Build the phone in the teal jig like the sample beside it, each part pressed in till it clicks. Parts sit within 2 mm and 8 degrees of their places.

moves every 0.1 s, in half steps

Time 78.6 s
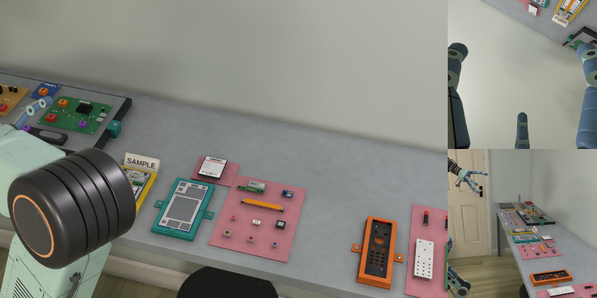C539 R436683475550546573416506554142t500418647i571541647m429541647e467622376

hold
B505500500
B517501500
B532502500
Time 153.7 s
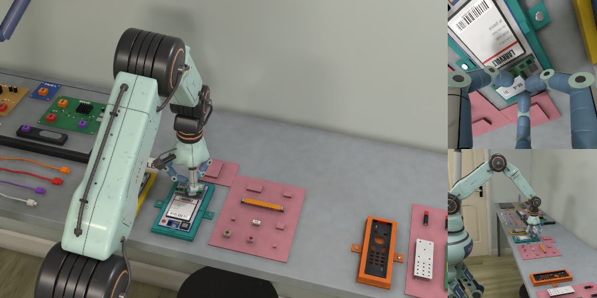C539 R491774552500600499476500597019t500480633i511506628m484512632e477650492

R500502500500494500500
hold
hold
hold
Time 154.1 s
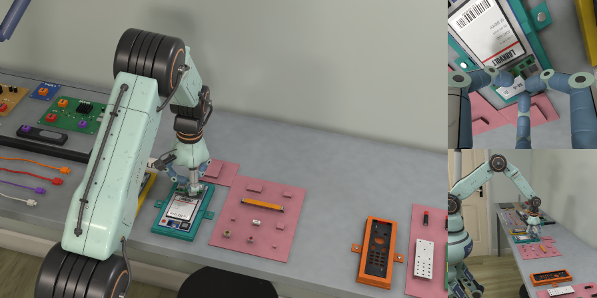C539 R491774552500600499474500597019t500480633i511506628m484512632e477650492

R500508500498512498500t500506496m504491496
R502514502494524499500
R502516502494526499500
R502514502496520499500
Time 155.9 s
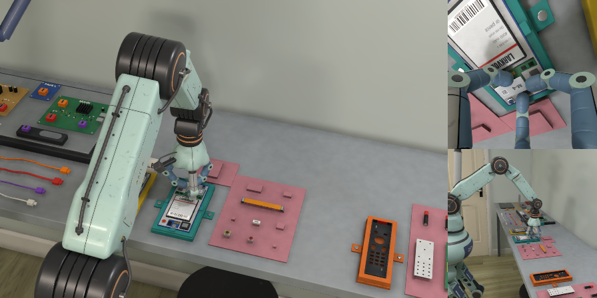C539 R491778552501600495478505597023t500478633i512507628m481511632e477653494

Ri507504502m497501500
Rt500499500i507504503
hold
R500498500
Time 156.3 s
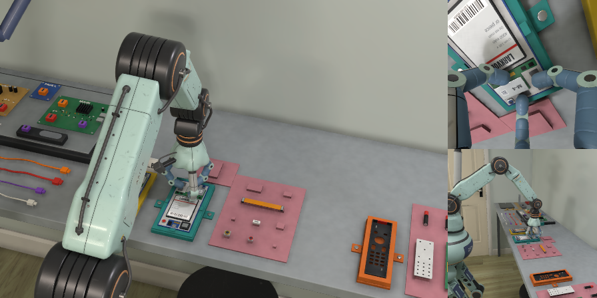C539 R491778552500600495478505597032t500474633i519511631m478512632e477653494

R500494500
R500492500i501501501
R500492500
R500494500i501501501
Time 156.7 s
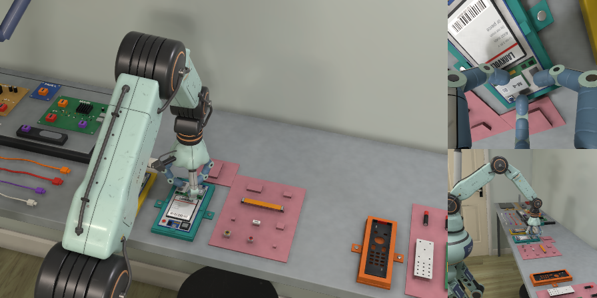C539 R491777552500600495478505597033t500474633i521512632m478512632e477652494

hold
hold
hold
R502500500t500511500i492495500m509495500
R506500499502500500500t500503499i498498499m503499499
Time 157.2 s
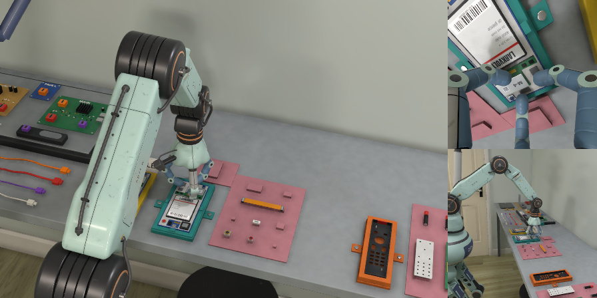C539 R491776552501600496478504597026t500479633i518511632m481510632e477652494

R509502496504500501500t500504500i497498500m503499500
R509502496504500501500t500503500i496498500m504498500
R509502496504500501500t500503501i497498501m503498501
R507504496t500503500i496498500m504498500
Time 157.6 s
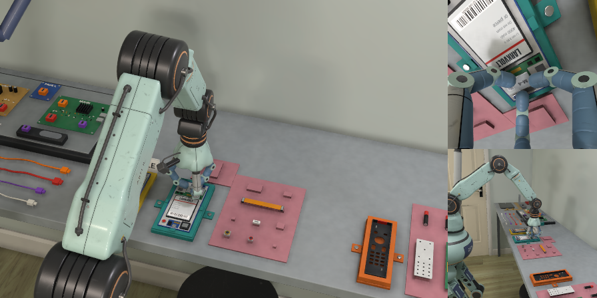C539 R493777552500600499478501598019t500482633i515509633m485509633e478651492

R503504497502500500500t500500499i499499499m501499499
R500506500t500503498i496498498m504498498
Rt500500499i499499500m501499500
R500504500t500502499i497498498m503498498
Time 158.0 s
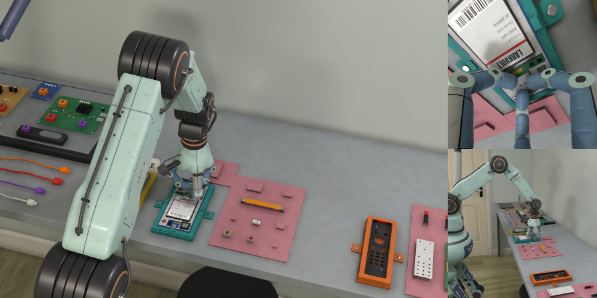C539 R494778551500600499478501598014t500484631i512507631m488507631e479652493

R500502502500498500500t500504498i495497497m505497497
R500502502500496500500i494497496m506497496
R500500502500496500500t500504499m505497498
R498500502500496500500t500498503i504503504m496502504
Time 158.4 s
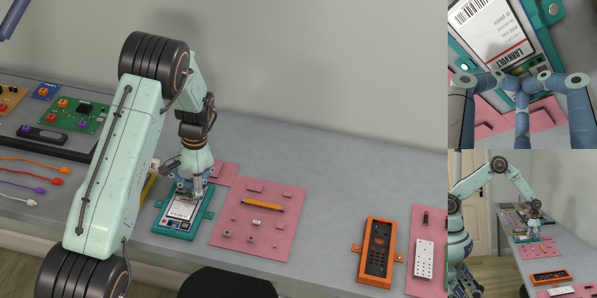C539 R494778552500600499476501597003t500488630i508504628m492504629e479652493

R498500500
R500500498500498500500i505503504
R499500496500498500500m497502502
R499502496500498500500t500498501i502501501m497502501
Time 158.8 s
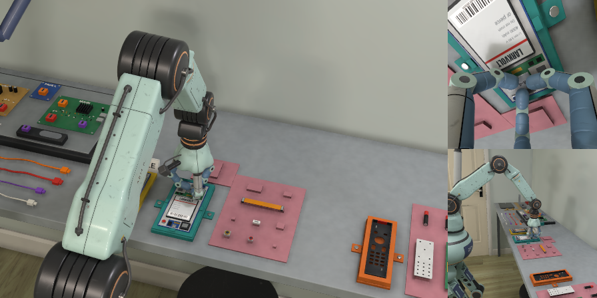C539 R493778552500600499474501597012t500486632i512507632m488507632e479652493

Rt500498501i502501501
hold
Rm498501501
Ri502500501
R500504500
R500512502t500498501
R500520502t500498502i502500502
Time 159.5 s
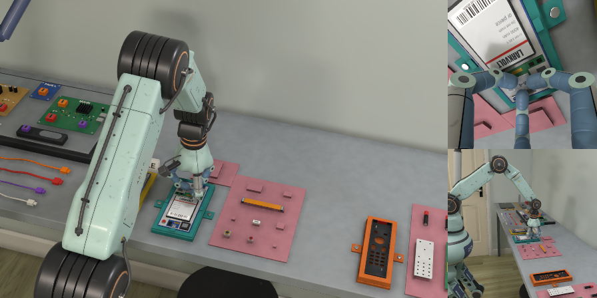C539 R493778551500600500473500596014t500485632i513507632m487507632e479652493

R502528500m499501502
R502534500t500499503i502501503
R500536500
R500534500i502501504m499501504
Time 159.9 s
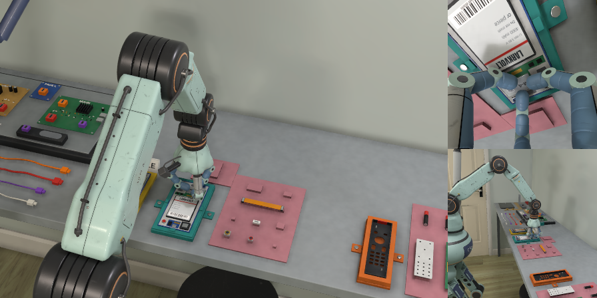C539 R493778552500600500474500596014t500485631i513507630m487508631e479652493

Rt500499504i502501505
hold
R500530500t500490505i511506505m490506504
R500514500t500485505i515509505m486508504
R500496500t500483505i517510505m484510504
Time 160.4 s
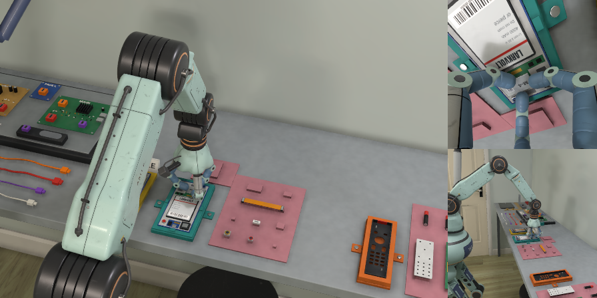C539 R493778552500600500474500596027t500479632i519511633m481511632e479652493

R502486498t500484505i516510505m485509504
R505478493t500493502i505503501m495503501
R512472481500506500500t500500499i497498498m503498499
R521468467500514500500t500505497i494496497m506497498
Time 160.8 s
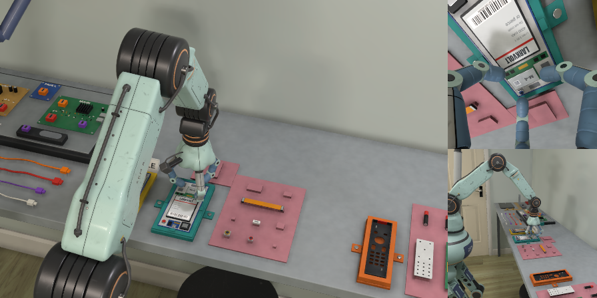C539 R495773549500600499477501597046t500469635i527515634m474515634e479649490

R537470445500522500500t500506497m505497498
R547478426500526500500i497498499
R551490417500526500500
R553500416500528500500
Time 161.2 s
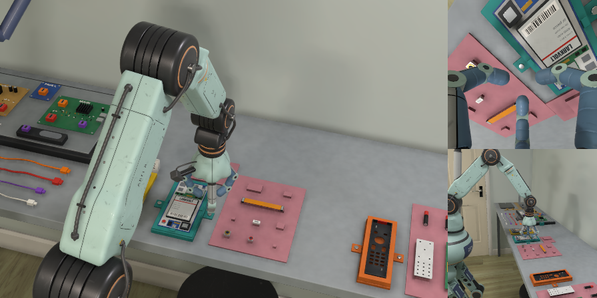C539 R505769533500600500495500600037t500474632i523513633m477513633e482641481

R547508426498528500500
R541512435498528500500
R532514452498526498500
R521516465500526498500
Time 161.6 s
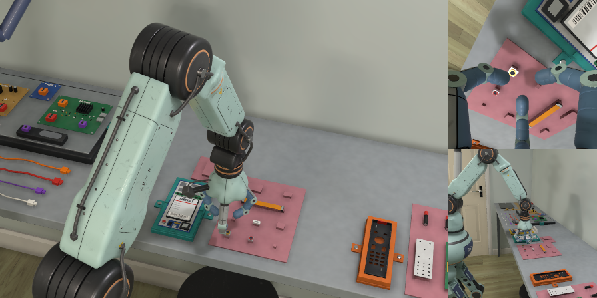C539 R513772521500600500516500599037t500474632i523513633m477513633e487639475

R512516481500522500500
R506510490500516500500
R502506498
hold
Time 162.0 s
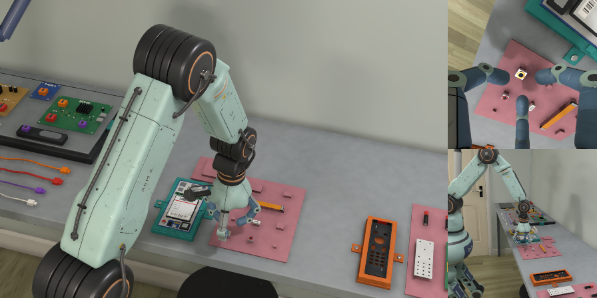C539 R515774519500600500525500597037t500474632i523513633m477513633e488639475

hold
hold
R500508500498502500500t500504500i495498500m504497500
R502518500
R502522500i495498500m504497500
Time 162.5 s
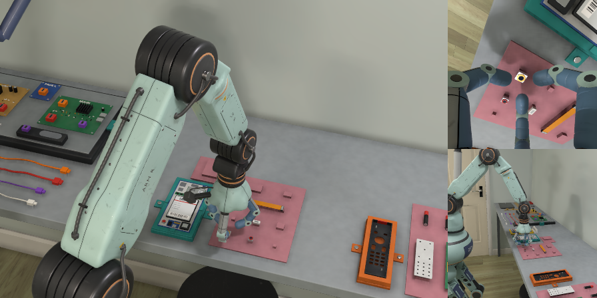C539 R515776519500600499526501597029t500477632i519511633m480511633e489640476

R500520500t500503500i497498500m503498500
R500514500t500499500i498499499m502499499
R500508500t500502499i496497498m505498498
Rt500499500i498499499m502500499
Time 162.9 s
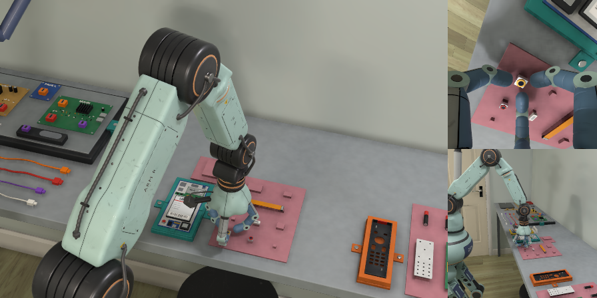C539 R515779519500600499526501597023t500478632i516509632m484509632e490642478

Rt500502499i496498498m504498498
Rt500500501i501500500m500500501
Rt500502500i502501501m498501501
Rt500504501i498498502m502498502
Rt500505500i497498501m503498501
Rt500505500
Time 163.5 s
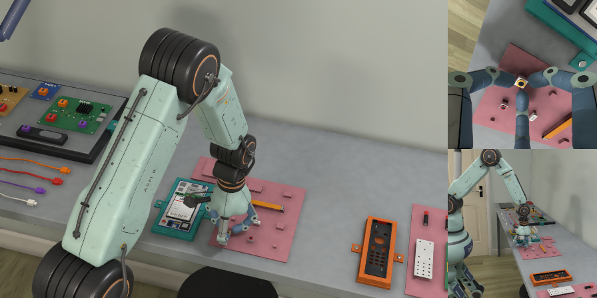C539 R515779519500600499526501597018t500482632i514508633m486508633e490642478

Rt500505500i495498500m505498500
Rt500504500i496498500m505498500
Rt500504500i496498500m505497500
Rt500500499i498499498m502499498
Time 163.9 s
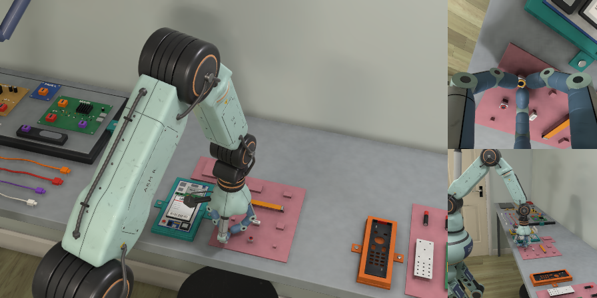C539 R515778519500600499526501597011t500486633i512507634m489507634e490642478

Rt500502497i495497495m505497495
Rt500504496i492496493m508496493
Rt500503498i494497496m505497496
R500498500
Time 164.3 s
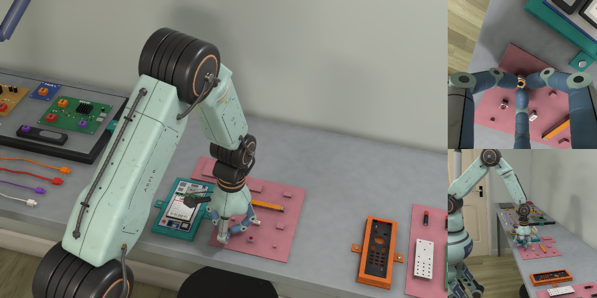C539 R515779519500600499526501597012t500485632i512506633m488506633e490642478

R498492500
R497482505m505498496
R489472517
R478466531
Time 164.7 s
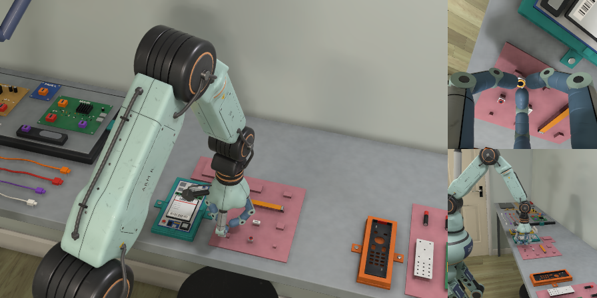C539 R513774521500600499526501597012t500485632i512506633m488506633e488640477

R463468553
R452474568
R448482577
R446492578
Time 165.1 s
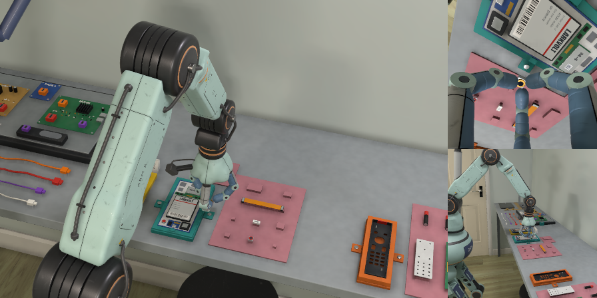C539 R503769536500600499526501597012t500485632i512506633m488506633e482641480

R444500580
R446504580
R453510572
R460514560
